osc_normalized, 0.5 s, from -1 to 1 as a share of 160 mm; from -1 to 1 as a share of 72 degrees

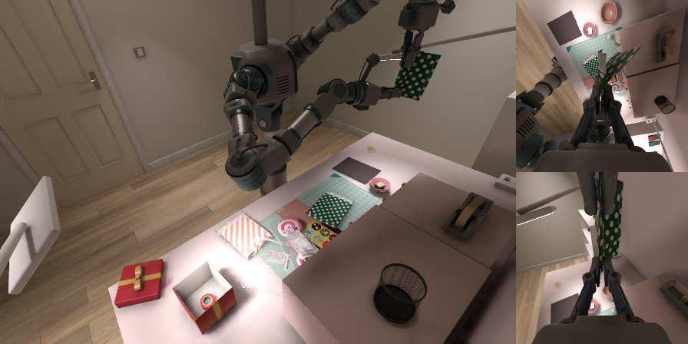R 492 -98 503, 67 72 -17, 73 -69 -1, 5. L 505 -86 592, 0 0 -100, 72 -69 0, 5. Base. Camera 529 -957 817, -44 67 -60, 87 49 -9

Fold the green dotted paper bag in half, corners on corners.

[0.000, -0.010, 0.031, 0.009, -0.008, -0.001, 0.26, 0.000, 0.000, 0.000, 0.000, 0.000, 0.000, 0.87, 0.000, 0.000, 0.000]
